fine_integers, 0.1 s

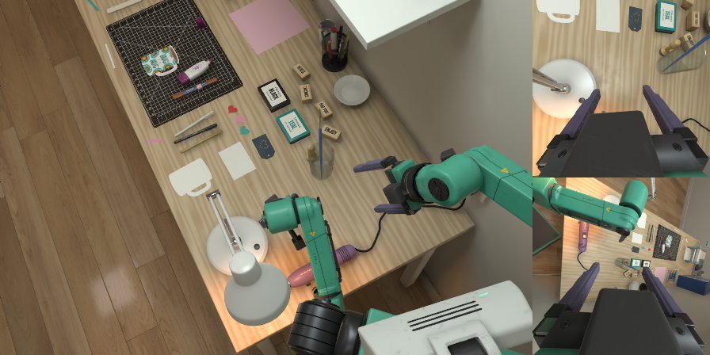R 370 178 423, 15 55 -82, 56 64 53, 80. L 381 392 132, 39 19 -90, 77 -61 20, 80. Camera -66 151 1423, 36 21 -91, 31 -95 -10
36977,17790,42255,-9480,-28113,-9224,8000,38115,39162,13181,27243,13907,6993,7983

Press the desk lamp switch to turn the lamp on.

36958,17815,42268,-9478,-28115,-9228,8000,38789,38726,13741,27131,13528,7269,8000
